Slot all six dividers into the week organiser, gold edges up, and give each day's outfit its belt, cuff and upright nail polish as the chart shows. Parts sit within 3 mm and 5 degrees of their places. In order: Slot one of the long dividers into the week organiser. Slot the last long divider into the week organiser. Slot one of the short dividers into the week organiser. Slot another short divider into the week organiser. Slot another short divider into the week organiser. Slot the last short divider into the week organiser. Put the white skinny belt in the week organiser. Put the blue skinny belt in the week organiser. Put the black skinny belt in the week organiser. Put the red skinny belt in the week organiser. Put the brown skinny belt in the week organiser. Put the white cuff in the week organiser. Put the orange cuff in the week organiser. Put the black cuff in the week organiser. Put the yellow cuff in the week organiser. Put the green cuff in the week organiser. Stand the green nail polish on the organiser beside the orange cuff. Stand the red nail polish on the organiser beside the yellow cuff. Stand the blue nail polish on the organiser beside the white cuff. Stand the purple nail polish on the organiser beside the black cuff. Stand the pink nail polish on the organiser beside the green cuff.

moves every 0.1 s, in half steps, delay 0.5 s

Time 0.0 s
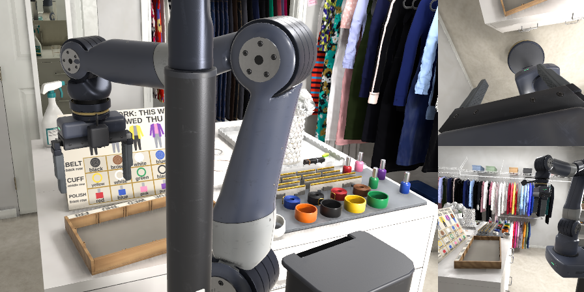C520 R447591444500600500585500553110e520523405

hold
B501497499
B503490497
R504500503 B506479495
B508469493
B510460491
B512452488
B515445486
B516441486
B517437485
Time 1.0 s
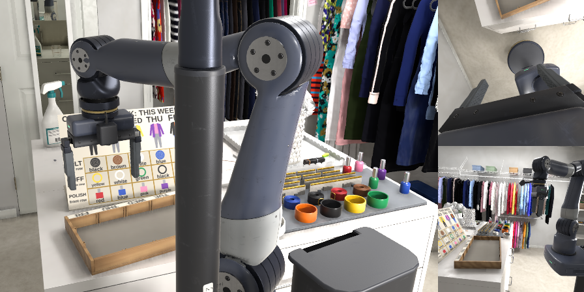C520 R455591453500600500586500551110e526523411

B517435484
B516436484
B516437485
B516440486
B514447487
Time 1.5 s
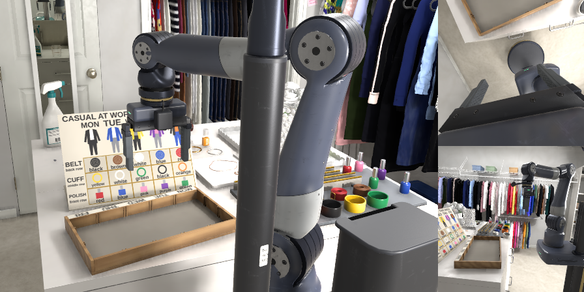C520 R481591480500600500589500546110e549523433

B512453488
B510462490
B508471493
B505481496
B502491498
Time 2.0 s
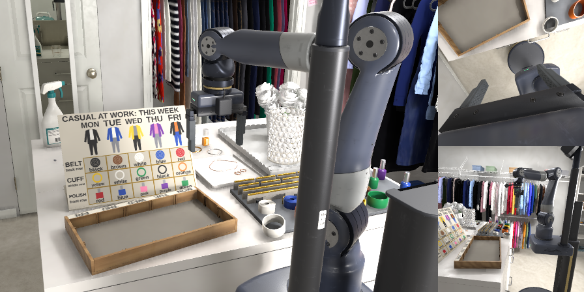C520 R509591506499600500591501542110e575523456

hold
hold
hold
hold
R508508516500494500493
